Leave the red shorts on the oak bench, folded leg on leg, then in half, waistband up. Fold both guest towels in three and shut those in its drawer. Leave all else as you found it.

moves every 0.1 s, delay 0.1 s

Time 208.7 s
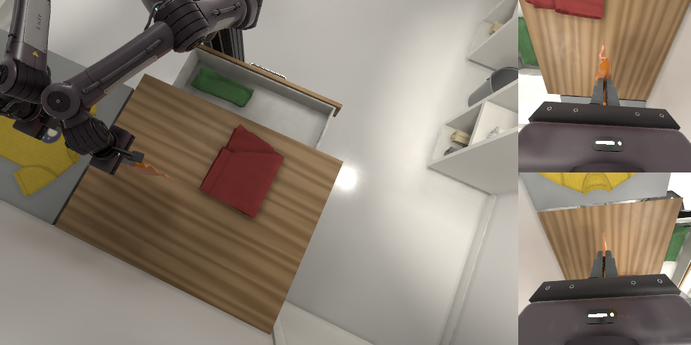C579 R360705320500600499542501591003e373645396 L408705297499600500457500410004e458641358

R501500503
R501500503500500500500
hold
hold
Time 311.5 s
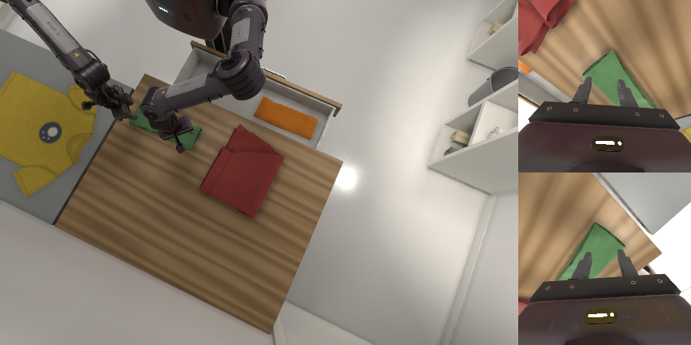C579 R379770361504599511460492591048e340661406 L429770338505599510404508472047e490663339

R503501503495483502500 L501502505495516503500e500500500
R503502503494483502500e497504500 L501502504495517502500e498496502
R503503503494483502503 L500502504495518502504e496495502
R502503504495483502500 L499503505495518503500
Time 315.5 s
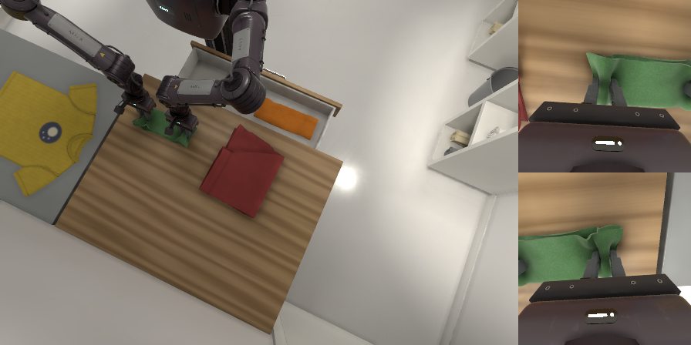C579 R385786362491598481409500542020e339673401 L426786344491598481409500542021e489676336

R503503500 L497502503
R503503500500500500492 L498502503501500500491
R503502500501500499492 L497503502501500500491
R503503500501500499494 L498503502500500500493
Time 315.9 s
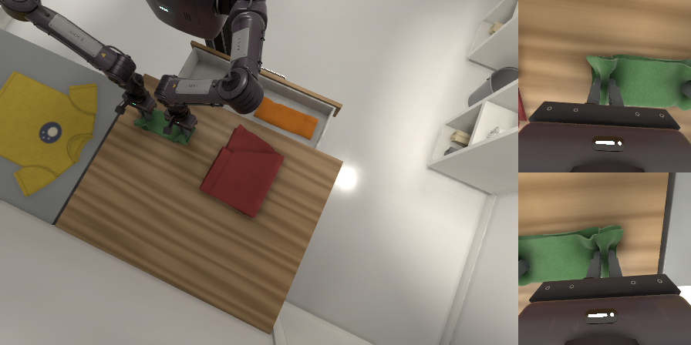C579 R386786361491598481409500542013e340673401 L425786344491598481409500542013e488676336

R503503500500500500494 L499503502500500500493
R502502500500500500494 L499503502501500500494
hold
hold
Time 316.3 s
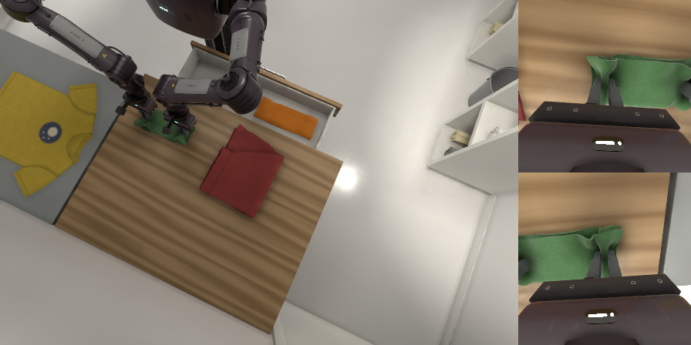C579 R387786361491598481409499542012e340673400 L424786344492598481409501542013e487676336

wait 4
R501496501 L500496502
R501488501 L500488502
R501478501 L500478501
R501471502 L501471501
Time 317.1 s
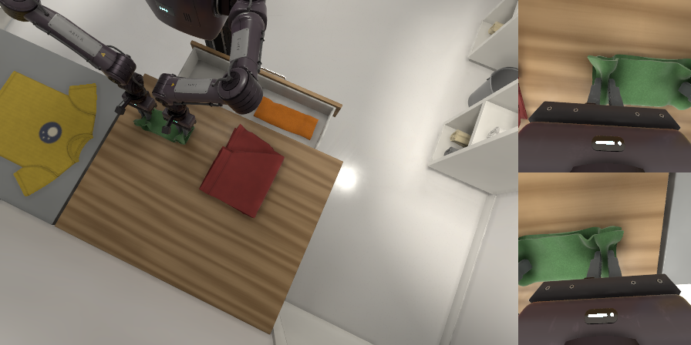C579 R387784361491598481409500542012e340672401 L424784344491598481409500542013e488675336

R501471503501500499500e498482509 L501471502501500500500
R501475503502500499500 L501475502502500499500
R501481501502500499500 L501481501e500487504
R500487501 L500487500501500499500
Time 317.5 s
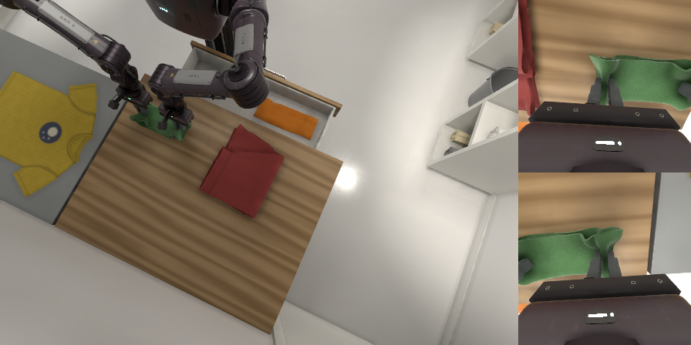C579 R387772362492598483409500542012e339664405 L424772345491598483409500542012e492669337

R500493501 L500494500501500499500
L500498501
hold
hold
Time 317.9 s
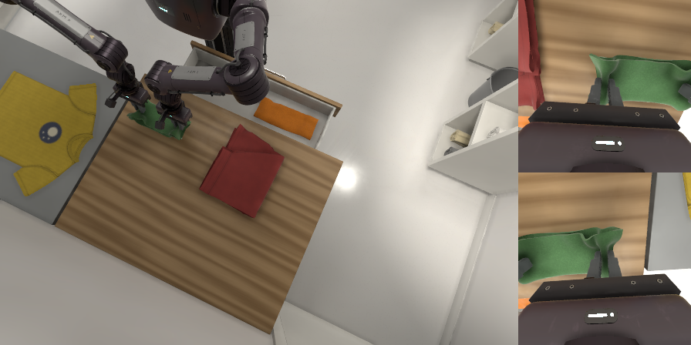C579 R387769361493598484409500542012e338663406 L424769345493598484409500542012e492666338

hold
hold
R500500500 L500500500
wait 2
L500499501
hold
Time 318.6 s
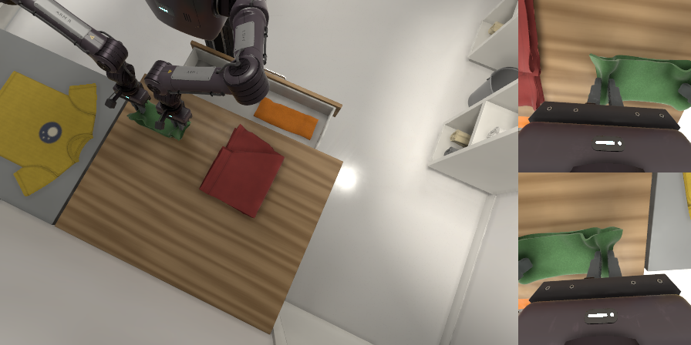C579 R387769361493598484409500542012e338663406 L424769344493598484409500542012e492666338

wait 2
B497501500
B490503500
B480505500
R502498503500500500500 B470508500
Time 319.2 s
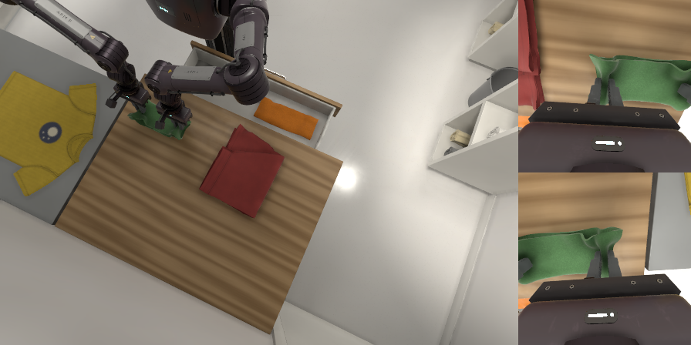C579 R388769362493598484409500542012e340663408 L425769345493599484409500542012e493666339

B461511499
B454514499
R502499501 B448515499
B442516500
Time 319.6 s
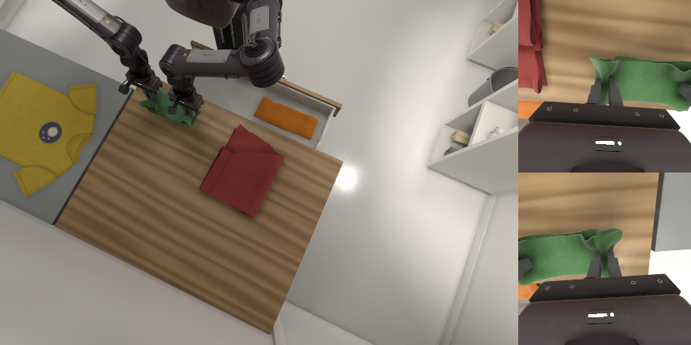C579 R399769376493598484409500542012e350662421 L436769359493598484410500543012e504665352

B439517500
B437518499
B436518499
B437518499
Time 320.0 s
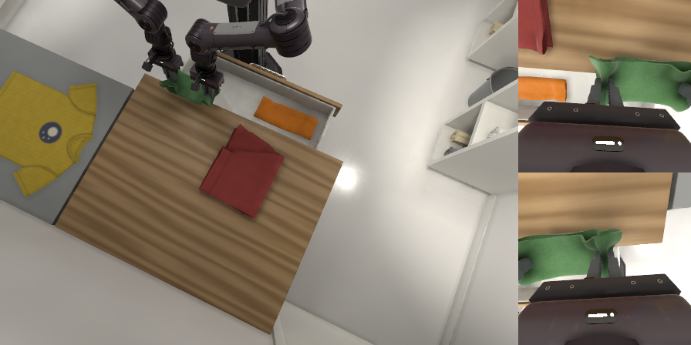C579 R416769397493598484409500542012e368663442 L454769380492598484410500543012e521666373

B440517499
B444516499
B450514500
B457512500
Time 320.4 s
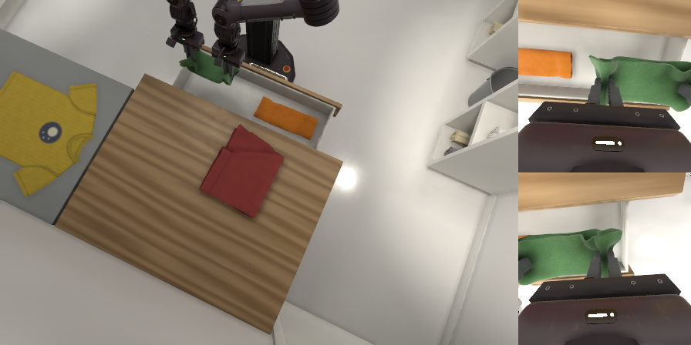C579 R435769419493598484409500543012e386663464 L472769401492598484410500543012e539666394

B465510500
B474507499
B483504500
hold
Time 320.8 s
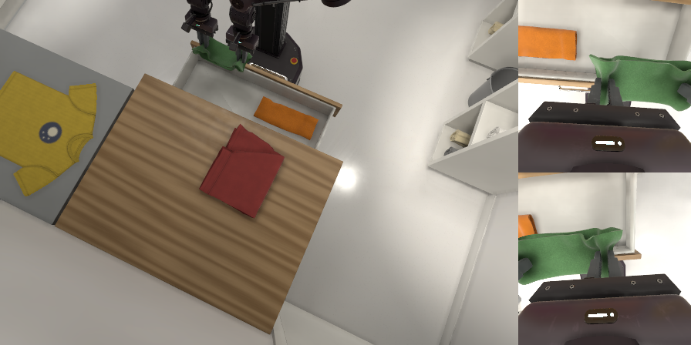C579 R445769431492598484410500543012e397663477 L483769414492598484410500543012e550666407

hold
hold
hold
hold
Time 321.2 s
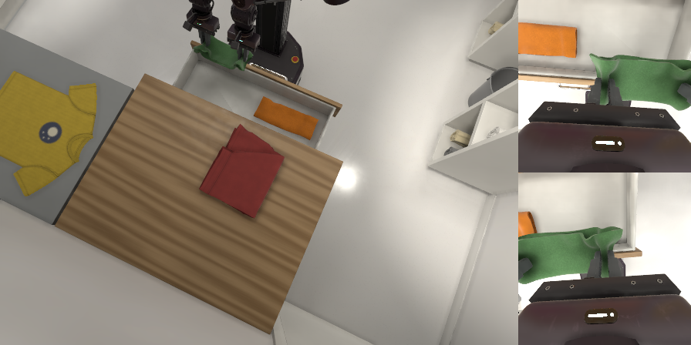C579 R446769432493599484410500543012e398663478 L483769415493598484410500543012e551666409

hold
hold
hold
hold
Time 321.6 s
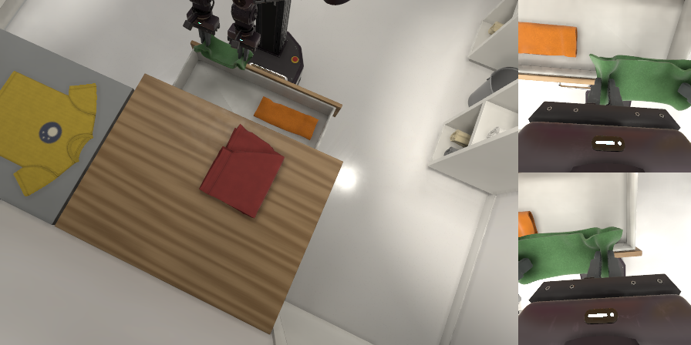C579 R446769433493598484409500542012e398663478 L483769416492598484410500543012e551666409

hold
hold
hold
hold
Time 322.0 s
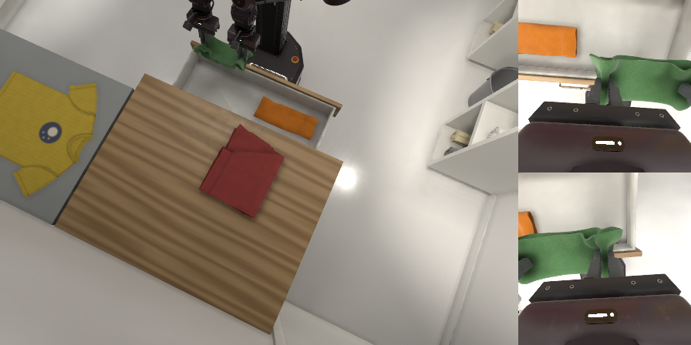C579 R446769432493598484409500543012e398663478 L483769415492598484410500543012e551666409

hold
hold
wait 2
R498503495 L498503494
R495508487501500500500 L496509487501500499500
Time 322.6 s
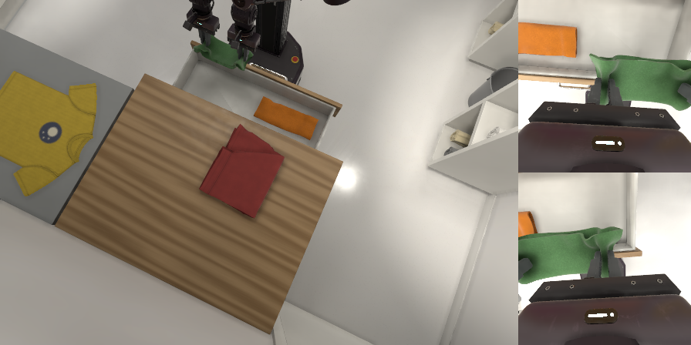C579 R446769432493598484409500543012e398663478 L483769415492598484410500543012e551666409

R493516480502500499500 L494516480502500499500
R492522476502500499500 L493522475502499499500
R492525478502500499500 L493525477502499499500
R494527481502500499500 L494528481502500499500
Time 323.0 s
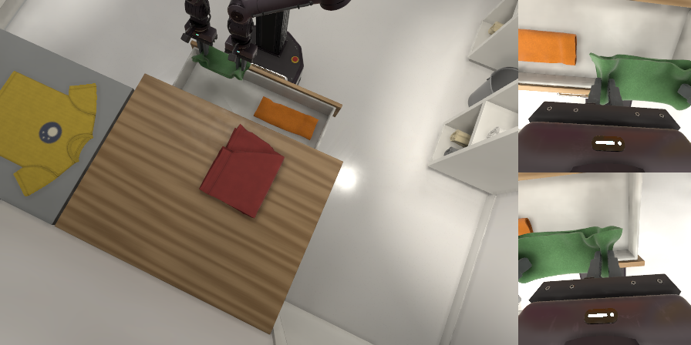C579 R443776424493599487409500542012e400668474 L480776407494599487409500542012e548670407

R495530485501500499500 L495530484
R496533487501500499500 L497533486501500500500
R497535491e512522487 L498535490501500500500
R498536494e510525489 L498536495e491529500
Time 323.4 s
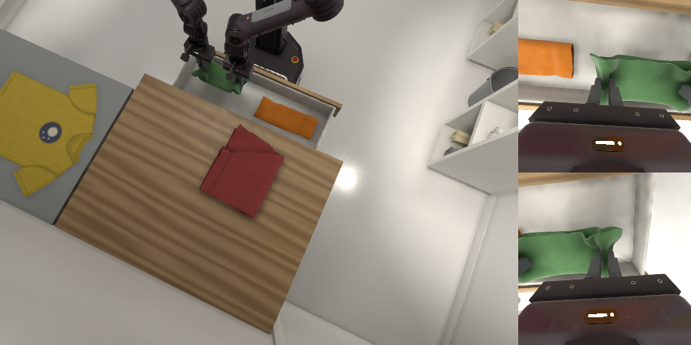C579 R440792416495599490409500542012e405679467 L478792398495599490409500542012e542682406

R500535497e504533494 L499535498500500500500e491530499
R500535500e500539499 L500535500e492528502
R499532502e501536501 L500532501e495530502
R499528502 L500528501e496527503
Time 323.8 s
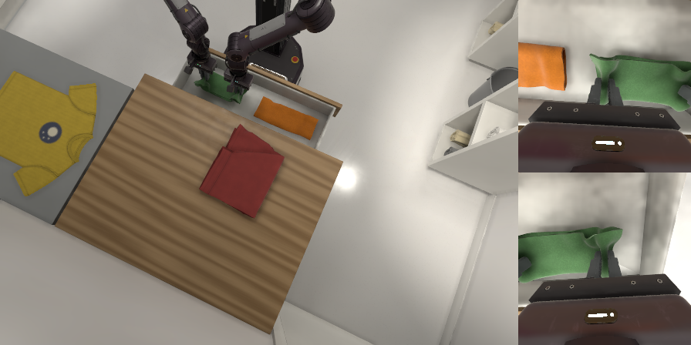C579 R440808414495599491409500542012e405694466 L477808397496599491409500542012e540695406

R501521501 L501521501e495519503
R501514501500500500500e504516500 L501513501
R501506501 L501506501
R500502501
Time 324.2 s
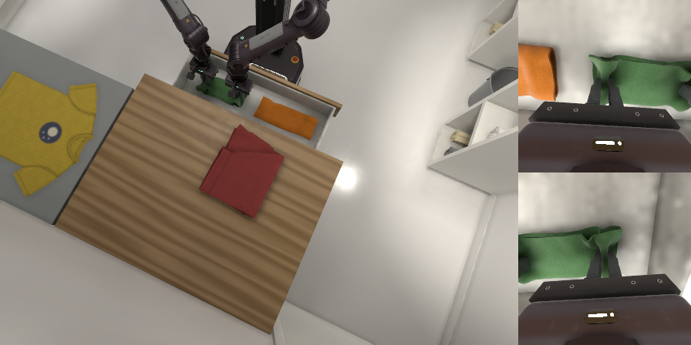C579 R440816414495599491409500542012e407700466 L477816397495599490409500542012e539700407

hold
hold
R500500501500500500510 L500501501500500500510
R500500501500500500515 L500501501500500500513
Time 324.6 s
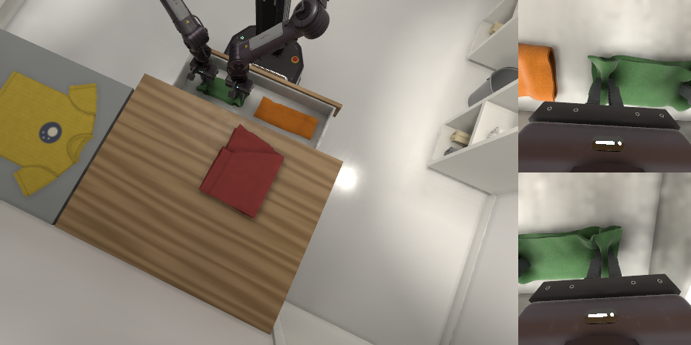C579 R440817414495599490409500542012e407700466 L477816397495599490409500542012e539700407

R499501502 L502501500
R497501502500500500522 L503501499500500500520
R497501502 L504502499
R497501502500500500513 L504501499500500500516
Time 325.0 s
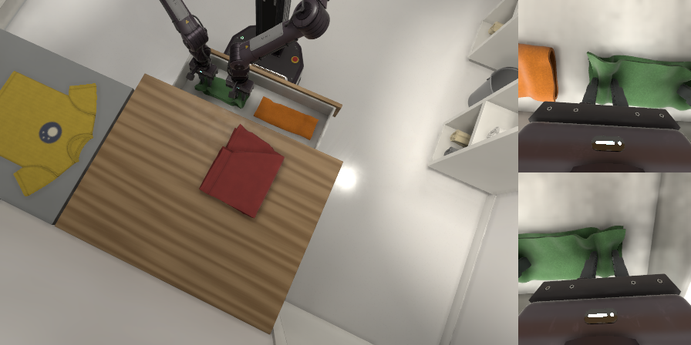C579 R439817415495599491409500542033e406700466 L478817397495599490409500542032e539700407

R497501503 L504501499
R496501503500500500507 L504501499500500500507
R496501503 L505501499
R497501503500500500507 L505501499500500500507
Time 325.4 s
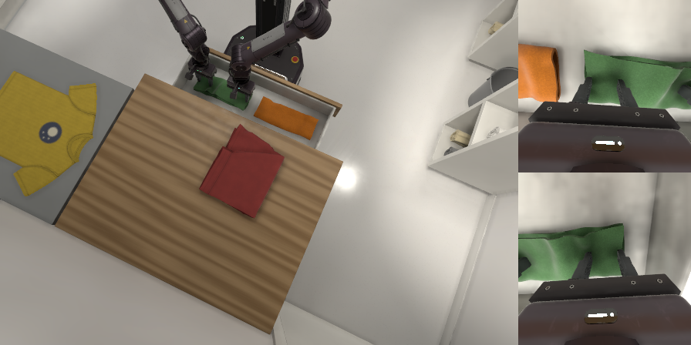C579 R438817416496599490409500542047e405700467 L479817396495599491409500542047e540700407

R496501503 L505501499
R497500502500500500503 L504501499500500500503
R496500502 L505501499
R497500502 L505500499
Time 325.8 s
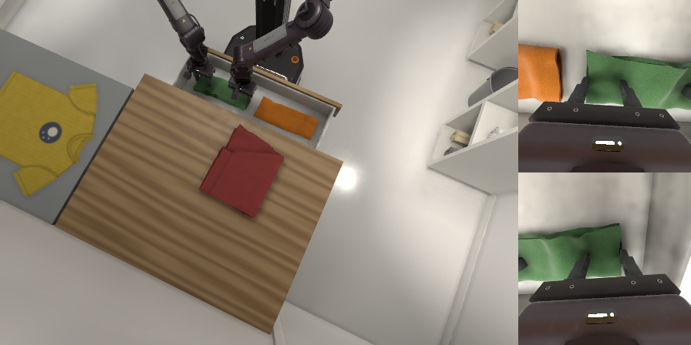C579 R436817416496599490409500542057e404700468 L481817395495599491409499542056e542700407

R497500503
R498499502 L503499500
R499495502 L503496500
R500490501 L502491500
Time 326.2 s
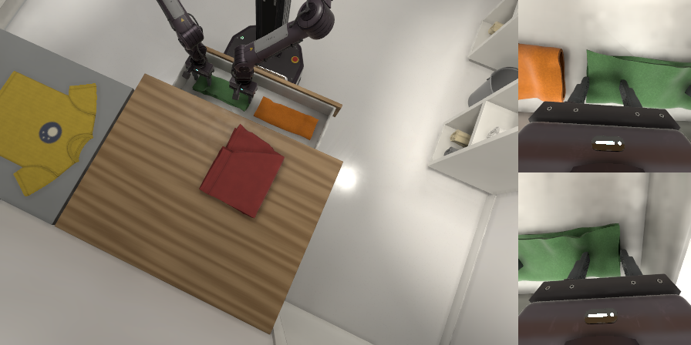C579 R435817417496599491409500542057e403700468 L482817395495599491409499542056e542700407

R501483500 L501483501
R501476501 L500476501
R500469501 L500469501
R500465501 L500465501
